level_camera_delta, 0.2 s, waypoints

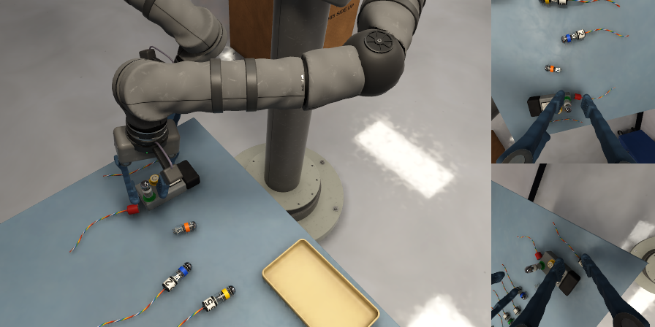R -181 715 609, -38 88 -27, 19 37 91, 36. L -185 671 441, -17 98 -6, -91 -18 -36, 36. Camera 786, 0 80 60, 100 0 0

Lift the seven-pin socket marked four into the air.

R493496534481583465500 L525512472510434528500
